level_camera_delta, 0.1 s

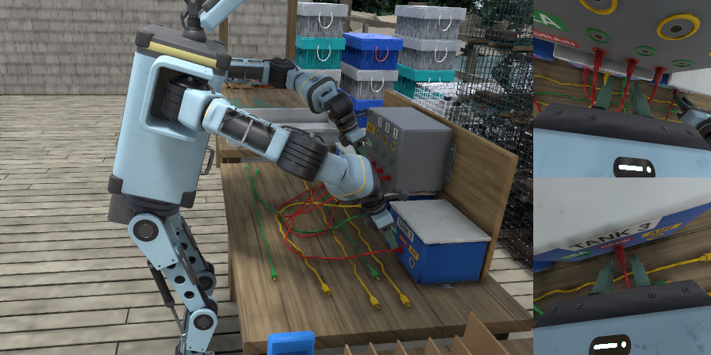R 387 662 1134, 48 88 3, 9 -2 -100, 30. L 346 507 1409, 50 87 -2, 15 -11 -98, 30. Base. Camera 738, 1 38 92, 100 -3 0

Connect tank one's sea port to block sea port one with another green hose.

R492490497500513499498 L456498522500494501497 B500500500
